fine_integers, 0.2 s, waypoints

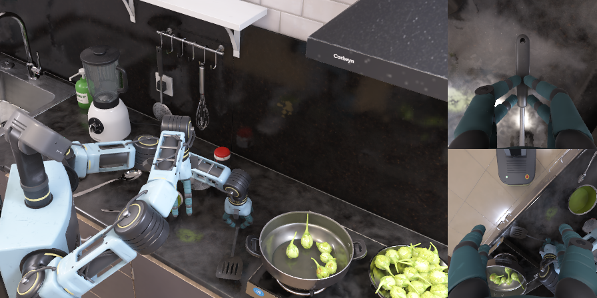R 407 62 334, 0 0 -100, 0 100 0, 112, tips 19 -66 131, 19 66 131, -19 66 131, -19 -66 131. L 607 217 62, 9 28 -96, 95 -32 0, 3, tips 19 9 131, 19 -10 131, -19 -15 132, -19 15 132. Camera 324 -1114 1372, 14 79 -60, 99 -16 1
40669,6235,33440,-12,-31402,0,11170,1858,-6584,13116,1857,6568,13122,-1857,6568,13122,-1857,-6568,13122,60705,21702,6249,-23934,-17200,-3605,292,1858,949,13115,1857,-964,13098,-1857,-1521,13162,-1857,1524,13156

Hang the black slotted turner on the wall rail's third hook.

40689,6221,33432,-17,-31407,-7,11170,1858,-6583,13117,1857,6567,13123,-1857,6567,13123,-1857,-6567,13123,60732,21671,7658,-23926,-17195,-3568,293,1858,977,13151,1857,-942,13134,-1857,-484,12809,-1857,491,12802
